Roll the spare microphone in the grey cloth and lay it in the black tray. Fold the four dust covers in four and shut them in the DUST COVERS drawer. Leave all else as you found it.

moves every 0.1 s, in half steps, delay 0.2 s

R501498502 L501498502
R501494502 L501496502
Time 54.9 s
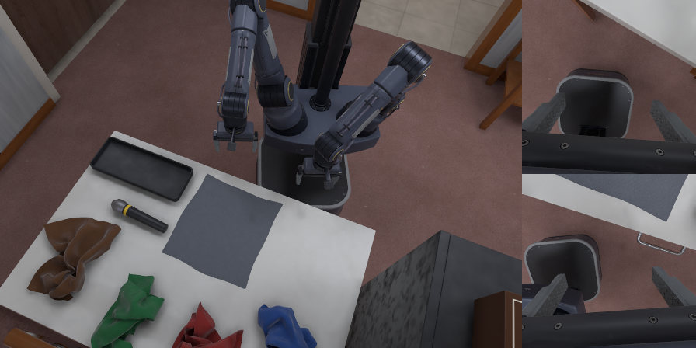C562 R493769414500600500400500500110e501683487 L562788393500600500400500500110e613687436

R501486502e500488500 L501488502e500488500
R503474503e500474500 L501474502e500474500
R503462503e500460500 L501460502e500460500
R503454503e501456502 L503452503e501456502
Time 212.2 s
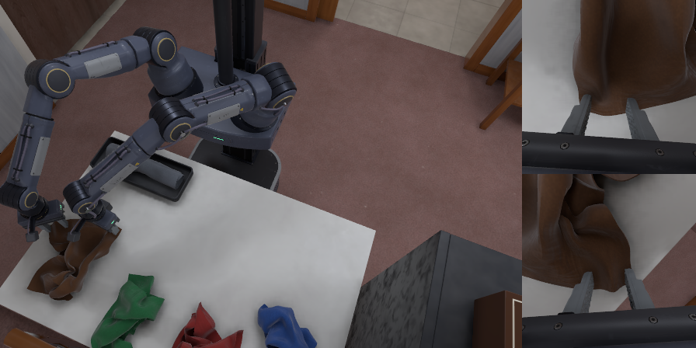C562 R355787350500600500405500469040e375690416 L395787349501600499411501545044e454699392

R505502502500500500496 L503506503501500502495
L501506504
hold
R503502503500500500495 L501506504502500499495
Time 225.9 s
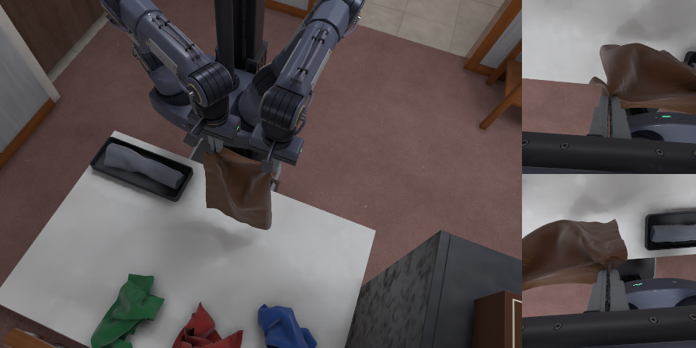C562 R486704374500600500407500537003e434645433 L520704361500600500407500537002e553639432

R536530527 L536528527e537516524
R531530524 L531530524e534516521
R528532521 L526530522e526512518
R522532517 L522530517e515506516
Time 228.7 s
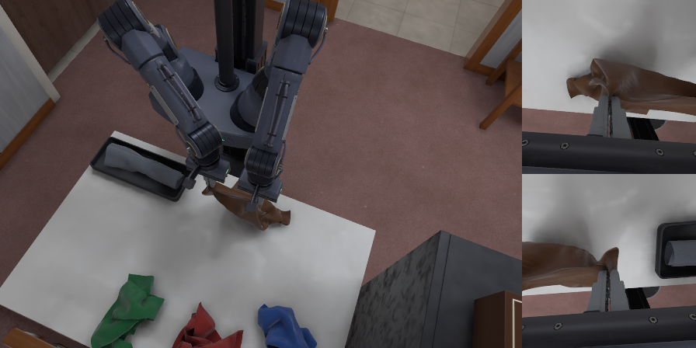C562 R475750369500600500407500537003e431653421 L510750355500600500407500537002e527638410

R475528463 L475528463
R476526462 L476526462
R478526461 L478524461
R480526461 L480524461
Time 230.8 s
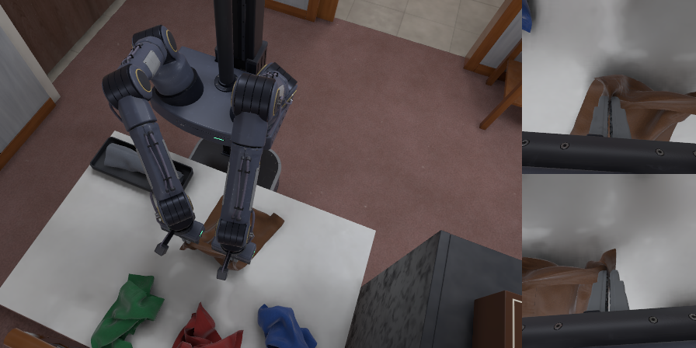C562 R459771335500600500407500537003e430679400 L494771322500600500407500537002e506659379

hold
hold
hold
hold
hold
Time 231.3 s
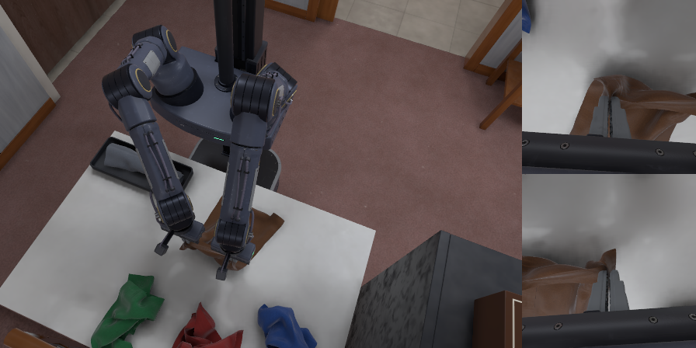C562 R459771335500600500407500537003e429679400 L494771322500600500407500537002e506659379

hold
L501498502500500500514
hold
hold
hold
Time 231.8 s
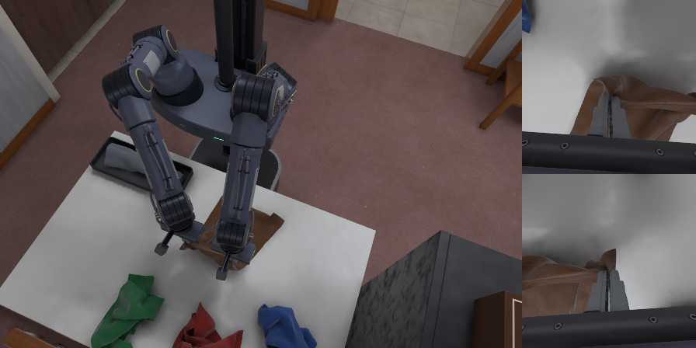C562 R459771335500600500407500537003e429679400 L494771322500600500407500537002e506659379

hold
hold
L499498503499500498516
hold
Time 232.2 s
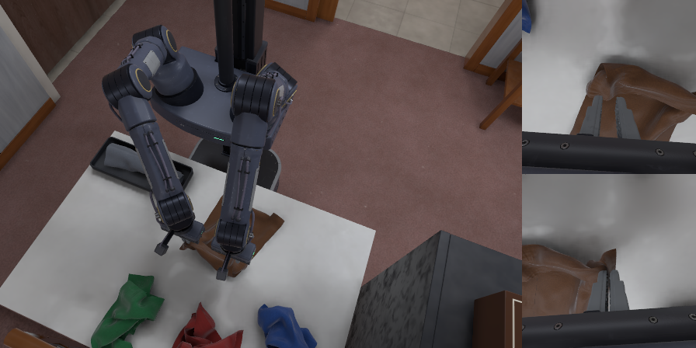C562 R459771335500600500407500537003e429679400 L494771322500600500407500537016e506659379

L499498503500500500500
hold
L501496502500500500506
L506486504
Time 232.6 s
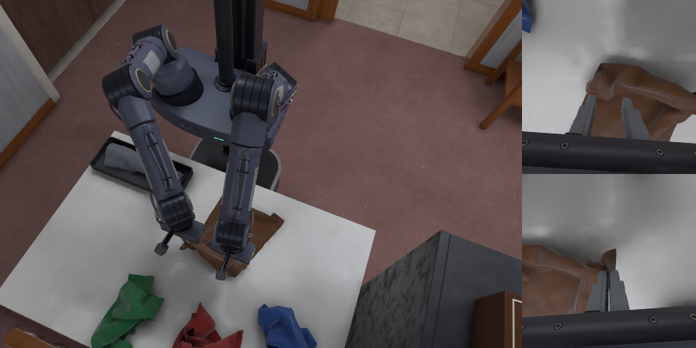C562 R459771335500600500407500537003e429679400 L494771322500600500407500537032e506659379

L514474503500500500505
L520466507
L520468513
L512482530500504500500
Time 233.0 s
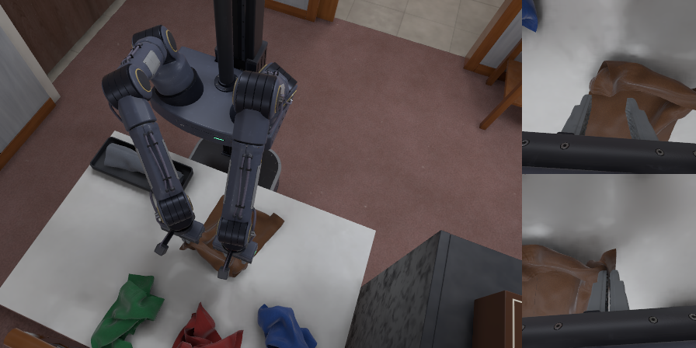C562 R459771335500600500407500537003e429679400 L497767322500600500407500537043e508657381

L503494546500506500500
L494502571500508500500
L487504593500510500503
L483506610500510500500
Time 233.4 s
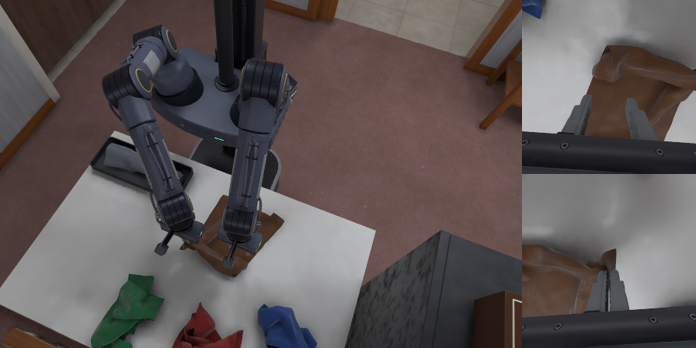C562 R459771335500600500407500537003e429679400 L498765331500600500409500540043e510652386

L481508617499510498504
L481510615500510500500
L480512607500510500500
L482512586500508500500
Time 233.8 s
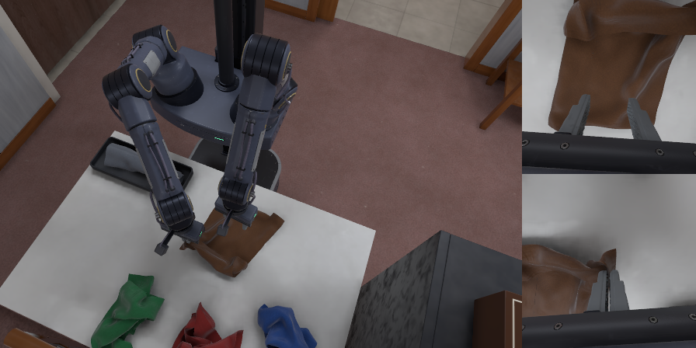C562 R459771335500600500407500537003e429679400 L494767354500600499412500547047e511645397

L484514569502508499500
L486516546502506499500
L487522533
L491528525
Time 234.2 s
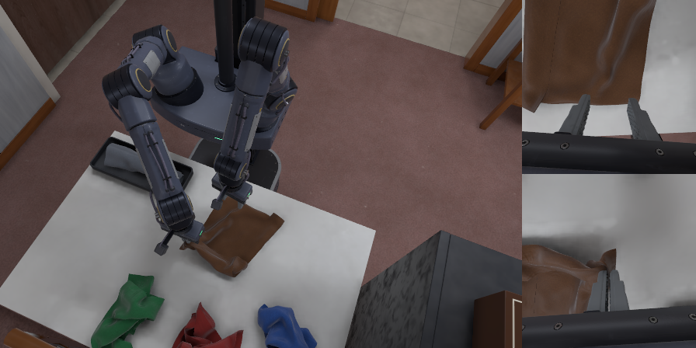C562 R459771335500600500407500537003e429679400 L491770368500600500414500552047e509643401

L493532520
L495536515
L495536510
L496522506
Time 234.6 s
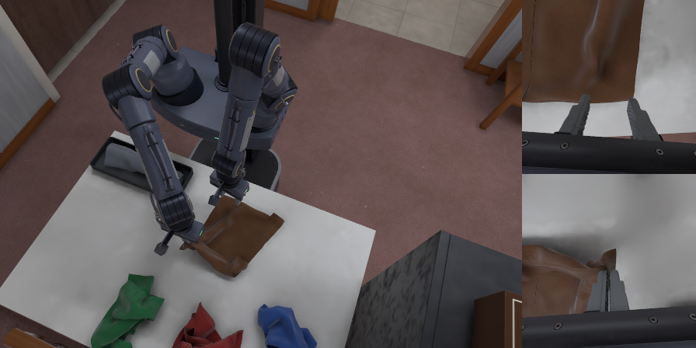C562 R459771335500600500407500537003e429679400 L490777372500600500415500552047e504646398

L499508503
R499498503
hold
L499502503
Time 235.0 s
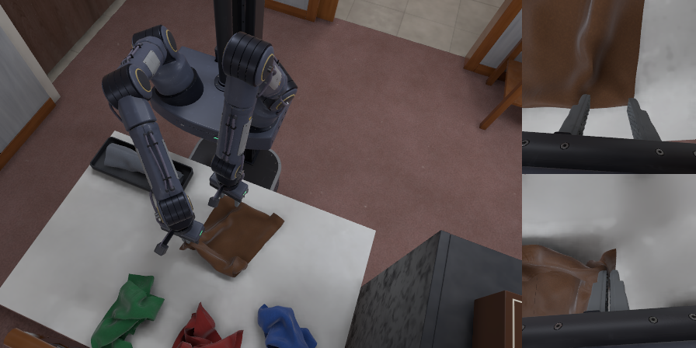C562 R459771335500600500407500537003e429679400 L489780372500600500415500552047e502647395

L499514503
L499526503
L501526502
L501520502
L501514502
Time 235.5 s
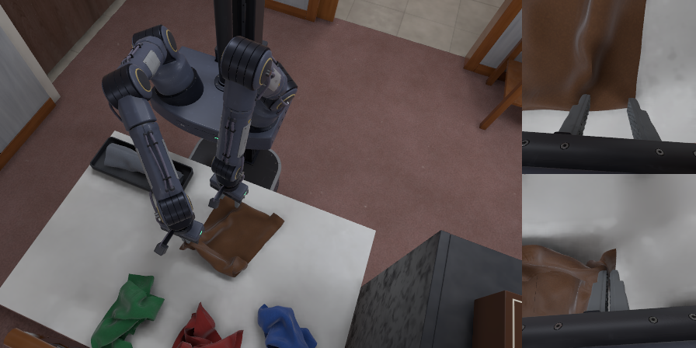C562 R459771335500600500407500537003e429679400 L489784372500600500415500552047e500650392

L499512503
L498508501
hold
hold
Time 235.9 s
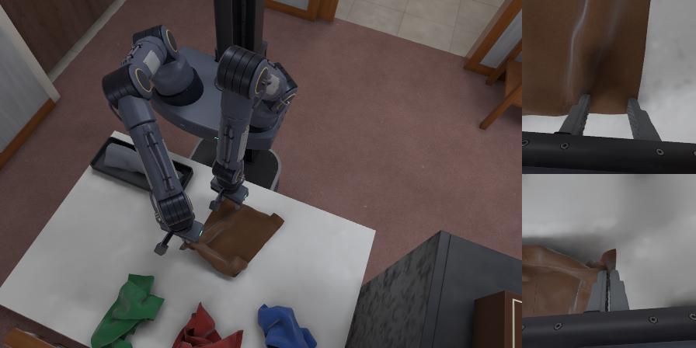C562 R459771335500600500407500537003e429679400 L489786372500600500415500552047e499652390

hold
hold
L498506501498500501495
hold
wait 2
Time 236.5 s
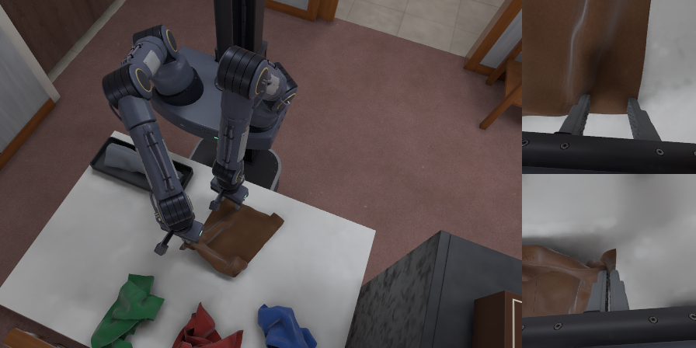C562 R459771336500600500407500537003e429679400 L489787372500600500415500552047e499652390

L501506502500500500495
hold
L501506502500500500494
hold
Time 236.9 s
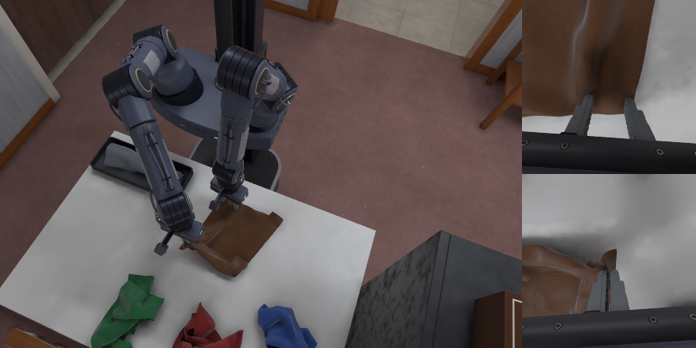C562 R459771335500600500407500537003e429679400 L489787372500600500415500552039e499652390

L501506502500500500494
hold
L501506502500500500495
hold
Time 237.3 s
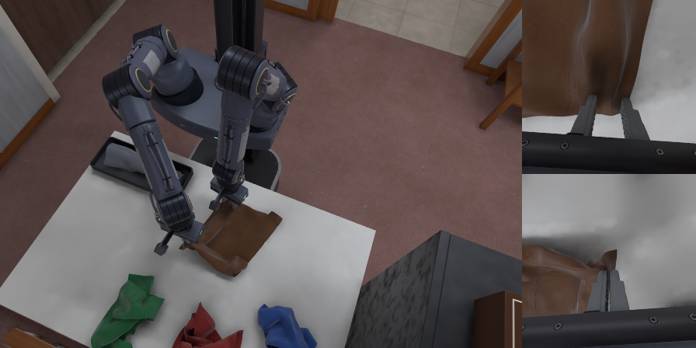C562 R459771336500600500407500537003e429679400 L489787372500600500415500552030e499652390

L501506504500500500494
hold
L501506504499500498495
hold
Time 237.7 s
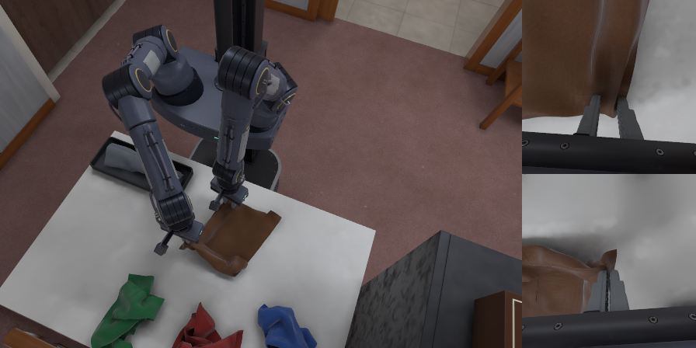C562 R459771335500600500407500537003e429679400 L489787372499600500415500552021e499652390

L501506504500500500494
hold
L501506502502498499494
L501506502502498499494
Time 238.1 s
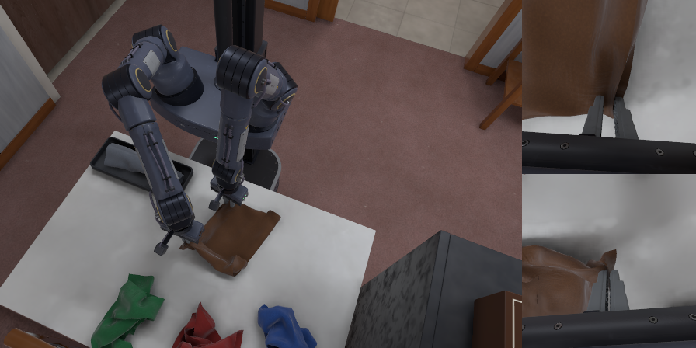C562 R459771336500600500407500537003e429679400 L489786372500600499415500552013e499652390

L501506502500500500500
hold
hold
hold
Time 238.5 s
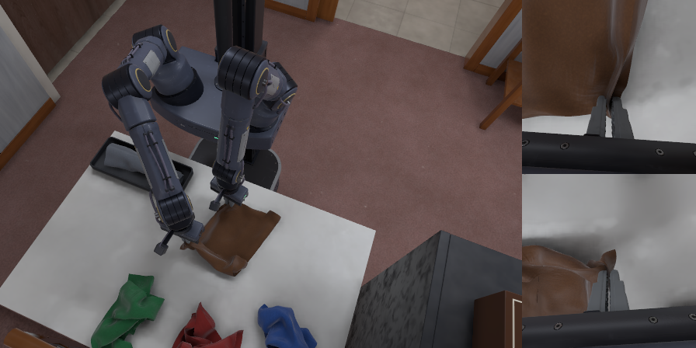C562 R459771336500600500407500537003e429679400 L489786372500600500415500552006e499652390

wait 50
R499490503500490500500 L503486503499506498500
R500480504500480500500 L505468502499512498500
R498472505500476500500 L507454502500516500500
R498470507500476500500 L509450501500518500495
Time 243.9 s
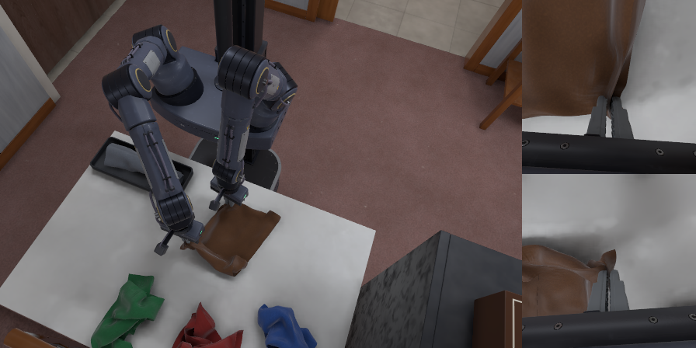C562 R459770335500600500406500533003e429678401 L489785372500600500416500554004e500650392

R497468510500476500500 L511448500500516500500
R495466510500474500500 L513446499500518500500
R494464513500470500500 L514446497500524500500
R493460516500464500500 L517444493500530500500e547476537
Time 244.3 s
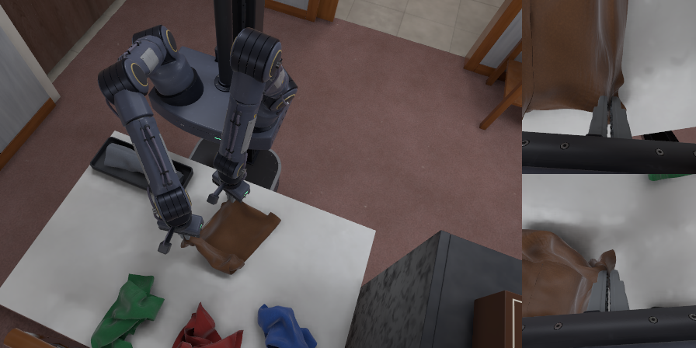C562 R459763337500600500401500516003e427674403 L491775372500600500423500564003e509643400

R492456523500462500500 L522444491499534498500e551480536
R491452527500460500500 L526442490499534498500e557482536
R491450532500462500500 L529442486500534500500
R490448534501460502500 L531440486500534500500
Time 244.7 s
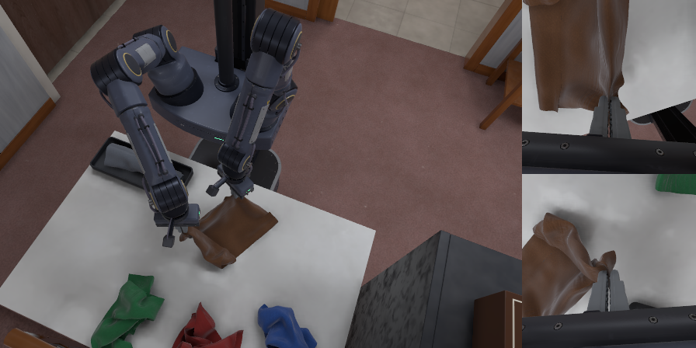C562 R457755340500600499400500491003e423669407 L495763370500600500439500579002e521639407

R490448536502462499500 L531440486500534500500
R493446537502460499500 L531438486499534498500
R497448536500462500500 L530440484499534498500
R501448536500460500500 L530440484499534498500
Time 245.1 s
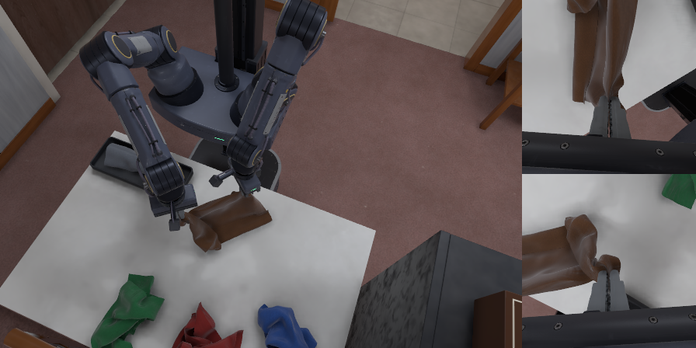C562 R455745346500600500407500464003e418662413 L502751367499600500459500591002e533637415

R504448537500462500500 L528440485500534500500
R508450538500466500500 L523442487500534500500
R512450541501466502500 L522440485502534499500
R513450544501466502500 L522440485500534500500
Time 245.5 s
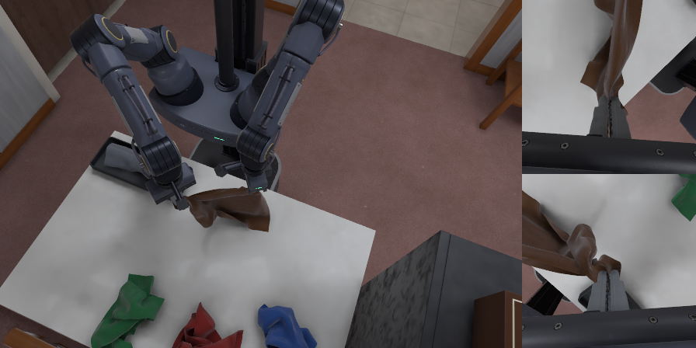C562 R456734353500600500420500440003e415656419 L508739363500600499482501598002e541637421

R514450546500466500500 L521442483500534500500
R515450550500466500500 L521440483499534498500
R516450552502464499500 L519440484499534498500
R516450552502466499500e487484527 L519440484500534500500
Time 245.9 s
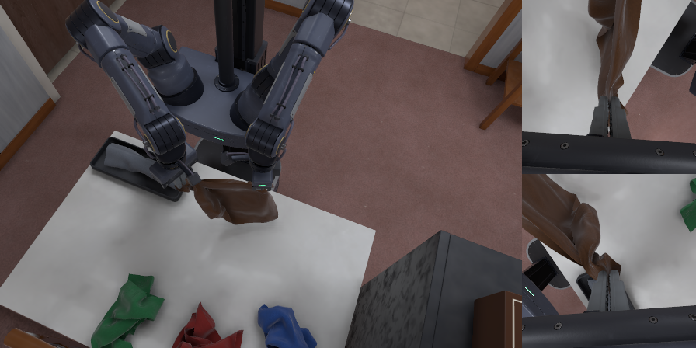C562 R459724362500600499437499423003e413651426 L512727359500600500507500600002e545637424

R519452555500466500500 L519442482500534500500
R519454553500468500500 L517444483500532500500
R512470536500480500500 L509466490499520498500
hold
